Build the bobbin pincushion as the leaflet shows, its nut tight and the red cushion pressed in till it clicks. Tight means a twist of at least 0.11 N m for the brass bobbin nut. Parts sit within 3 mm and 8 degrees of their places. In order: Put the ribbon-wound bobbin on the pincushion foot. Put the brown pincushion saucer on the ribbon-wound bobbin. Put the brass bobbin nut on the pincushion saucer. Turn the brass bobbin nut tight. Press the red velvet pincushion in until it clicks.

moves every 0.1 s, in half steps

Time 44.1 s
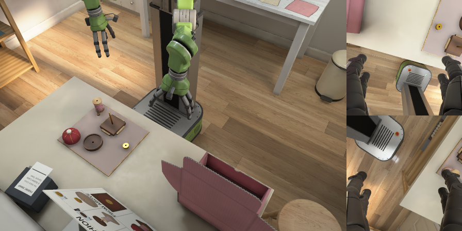C551 R422691512512599494497494400126t518426647i518574647m482574647r482426647e434657585 L497692418486599493406489531126t518574647i518426647m482426647r482574647e509653496

R501500502 L501498502
B500502500
B499508500
R501498502 B498517500
B497525500
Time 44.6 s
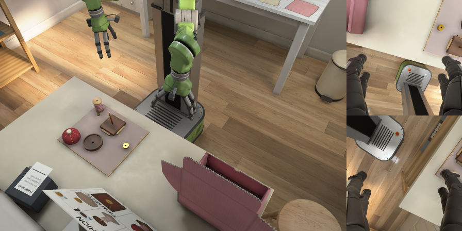C551 R425691510512599493497494400126t518426647i518574647m482574647r482426647e437657583 L500691416487599493406490531126t518574647i518426647m482426647r482574647e513652494

B497533500
B496540500
B496546500
B495551500
B494556500
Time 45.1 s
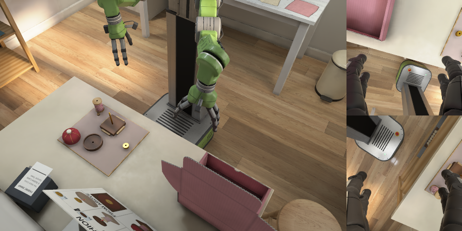C551 R447691496512599494497494400126t518426647i518574647m482574647r482426647e456656571 L521691403487599493406489531126t518574647i518426647m482426647r482574647e532652482

B494559500
B494561500
L503500501 B494562500
B494562500
B494561500
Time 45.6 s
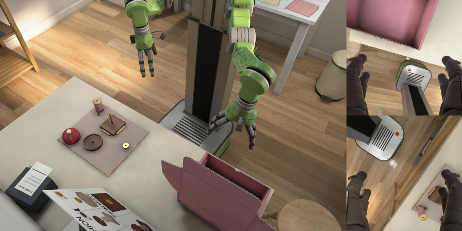C551 R476691478512599494497494400126t518426647i518574647m482574647r482426647e484656554 L550692385486599493406489531126t518574647i518426647m482426647r482574647e560653465

B494559500
B495556500
B495551500
B495546500
B496539500
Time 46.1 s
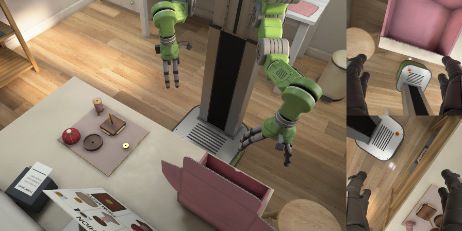C551 R500691463512599494497494400126t518426647i518574647m482574647r482426647e510656538 L575692370486599493406489531126t518574647i518426647m482426647r482574647e585653449

B497532500
B497525500
B498517500
B499509500
hold
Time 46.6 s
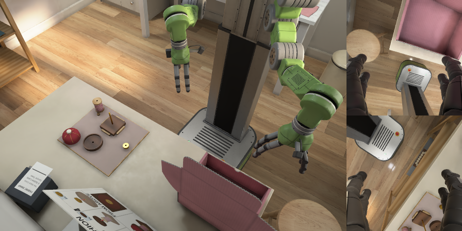C551 R509691458512599494497494400126t518426647i518574647m482574647r482426647e520656532 L583692365486599493406489531126t518574647i518426647m482426647r482574647e595652443

hold
hold
hold
hold
hold
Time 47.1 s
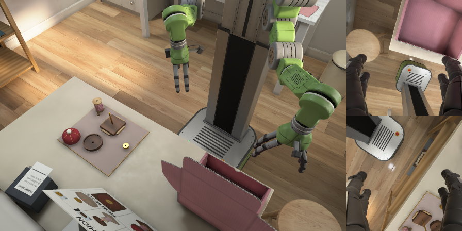C551 R508691459512599494497494400126t518426647i518574647m482574647r482426647e520656532 L582692365486599493406489531126t518574647i518426647m482426647r482574647e595653443

hold
hold
hold
R462504494498492523500t500503500i500497500m500497500r500503500e496514491 Le500498500
R425506482495484546500t500509500i500491500m500491500r500509500
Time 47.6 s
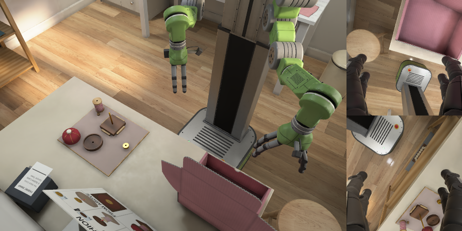C551 R502692457501600493502493400126t518428647i518571647m482571647r482429647e520658531 L583692365486599493406489531126t518574647i518426647m482426647r482574647e595652443

R407506477498482556500t500512500i500489500m500489500r500512500
R401502478500480562500t500510500i500489500m500489500r500511500
R399500484504478564500t500507500i500489500m500489500r500510500
R401496487508478563500t500505500i500489500m500489500r500511500
R403494491512478563500t500505500i500489500m500489500r500511500
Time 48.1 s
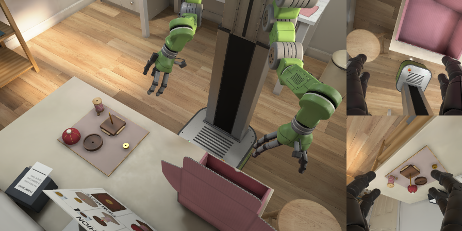C551 R474692451450586491523504403094t518443647i518553647m482553647r482447647e519664528 L583692365486599493406489531126t518574647i518426647m482426647r482574647e595652443

R408490493515478564500t500506500i500489500m500489500r500511500
R413488495518478562500t500507500i500489500m500489500r500511500
R417486497522478560500t500508500i500489500m500489500r500511500e502512510
R422482499526478559500t500509500i500496500m500496500r500504500
R427482499527478558500t500509500i500495500m500495500r500505500
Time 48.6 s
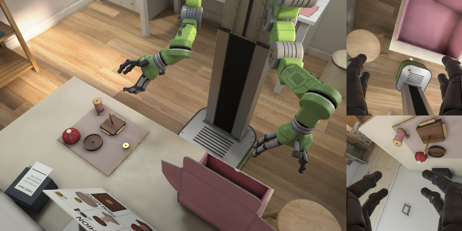C551 R450687449414549491531538413068t518455647i518540647m482540647r482460647e519668530 L583692365486599493406489531126t518574647i518426647m482426647r482574647e595652443

R431480499531478556500t500509500
R434478500535480554500t500499499i500497499m500497499r500503499
R441478501538480553500t500508499i500483497m500483497r500517497
R446480499539478550500t500503500i500499500m500499500r500501500
R451480499543478548500t500508499i500493499m500493499r500507499
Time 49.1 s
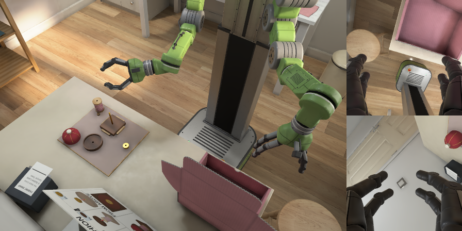C551 R433681448402509482518576438050t518464647i518530646m482530646r482470646e520673532 L583692365486599493406489531126t518574647i518426647m482426647r482574647e595652443

R455484499546478545500t500500501i500507501m500507501r500493501
R461488496548480541500t500499500
R464492495550480540500
R468496493553480537500
R472502493553480532500
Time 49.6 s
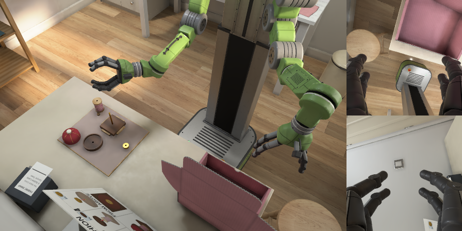C551 R423677445408486463493598481055t518464646i518535647m482535647r482465647e522675532 L583692365486599493406489531126t518574647i518426647m482426647r482574647e595652443

R475508494556480529500
R478514495558480528500
R479520497560482525500
R479528499560484520500
R483534501561484517500
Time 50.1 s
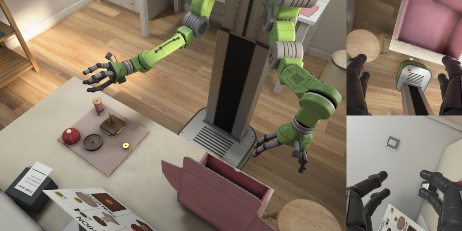C551 R417683443419492441469590531056t518464646i518535647m482535647r482465647e524677531 L583692365486599493406489531126t518574647i518426647m482426647r482574647e595652443

R483540506562484515500
R485546510562486510500
R486548513564488509500e494496492
R490552520563488508500e494494492
R490552525562488504500e491492491
